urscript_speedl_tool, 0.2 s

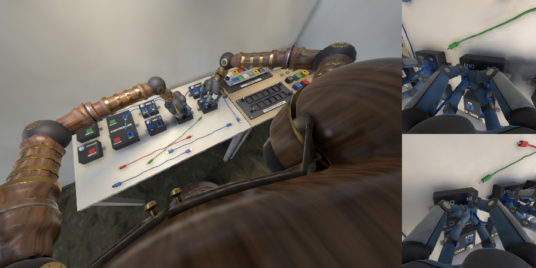R 36 695 613, -36 92 -17, -90 -29 34, 4, tips 0 -8 173, 15 -7 175, -4 16 175, -10 2 173. L -102 698 541, 36 91 19, -28 30 -91, 5, tips 0 9 175, 16 5 177, -5 -15 177, -11 -1 174. Base. Camera 759, 0 88 47, 100 0 0

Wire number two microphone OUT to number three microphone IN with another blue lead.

speedl(in_tool([-0.004, -0.002, -0.021, 0.24, -0.24, -0.01]), a=5) # right
rq_move(248) # right
set_thumb([0.000, -0.036, 0.021]) # right
set_index([0.075, -0.016, 0.043]) # right
set_middle([-0.010, 0.080, 0.043]) # right
set_ring([-0.063, 0.004, 0.038]) # right
speedl(in_tool([0.003, -0.004, -0.012, 0.00, 0.00, 0.00]), a=5) # left
rq_move(255) # left
set_thumb([0.000, 0.016, 0.009]) # left
set_index([0.021, 0.004, 0.014]) # left
set_middle([-0.005, -0.024, 0.019]) # left
set_ring([-0.017, -0.001, 0.014]) # left
set_base([0.000, 0.000, 0.00])
